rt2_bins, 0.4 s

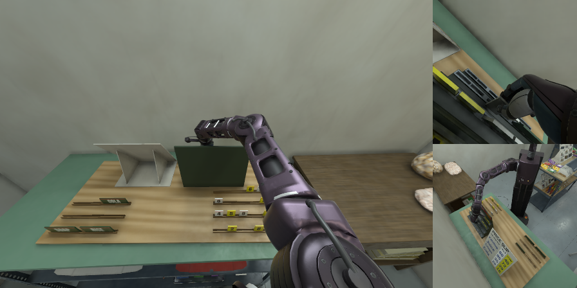R 609 -341 151, -25 11 -96, 78 -56 -26, 0, tips 12 33 104, 20 46 105, 5 46 105, -9 36 47, -18 35 43. Base. Camera 121 -54 682, 63 -46 -63, -59 -81 0

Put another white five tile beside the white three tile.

0 129 127 127 128 128 128 255 128 128 128 128 128 128 128 128 128 128 128 128 128 128 128 128 128 128
